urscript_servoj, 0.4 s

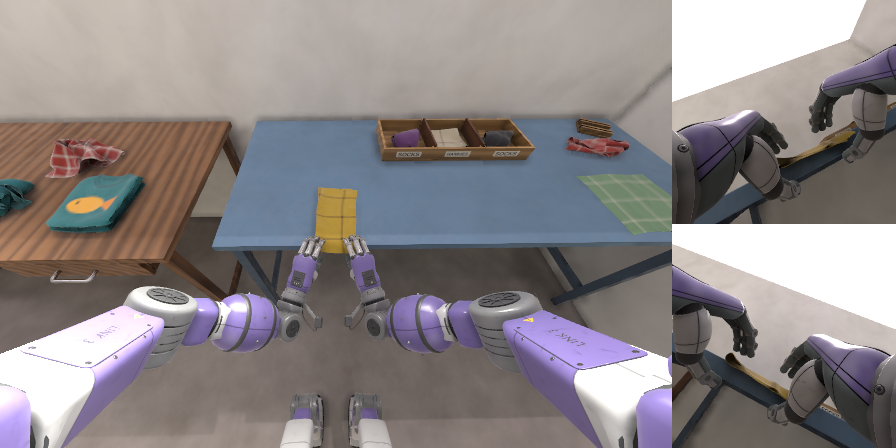R joints 50 19 -110 60 -81 -82 152, 458 -37 1, 86 31 -42, 41 7 91, 52, tips 15 13 124, 21 80 126, 4 81 126, -13 81 122. L joints 52 21 -114 61 -78 -83 152, 455 49 -1, 85 -31 -43, -42 8 -90, 52, tips 15 -14 124, 21 -81 126, 4 -80 125, -12 -81 122. Torso joints 496. Base. Head 0 54. Camera 122 0 599, 59 0 -81, 0 -100 0
servoj([0.8706, 0.3356, -1.9261, 1.0400, -1.4069, -1.4233, 2.6479]) # right
rq_move(117) # right
set_thumb([0.015, 0.013, 0.124]) # right
set_index([0.021, 0.080, 0.126]) # right
set_middle([0.004, 0.081, 0.126]) # right
set_ring([-0.013, 0.081, 0.122]) # right
servoj([0.9006, 0.3610, -1.9909, 1.0681, -1.3700, -1.4460, 2.6604]) # left
rq_move(118) # left
set_thumb([0.015, -0.014, 0.124]) # left
set_index([0.021, -0.081, 0.126]) # left
set_middle([0.004, -0.080, 0.125]) # left
set_ring([-0.012, -0.081, 0.122]) # left
set_torso([0.496])
set_base([0.000, 0.000, 0.0000])
set_head([-0.0006, 0.9426])

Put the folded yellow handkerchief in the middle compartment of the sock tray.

servoj([0.8268, 0.1906, -1.9229, 0.7042, -1.4581, -1.4726, 2.8030]) # right
rq_move(133) # right
set_thumb([0.015, 0.017, 0.124]) # right
set_index([0.021, 0.077, 0.126]) # right
set_middle([0.004, 0.078, 0.126]) # right
set_ring([-0.013, 0.077, 0.122]) # right
servoj([0.8472, 0.2227, -1.9815, 0.7421, -1.4176, -1.4933, 2.8077]) # left
rq_move(132) # left
set_thumb([0.015, -0.017, 0.124]) # left
set_index([0.021, -0.078, 0.126]) # left
set_middle([0.004, -0.078, 0.125]) # left
set_ring([-0.012, -0.076, 0.122]) # left
set_head([-0.0018, 0.9422])
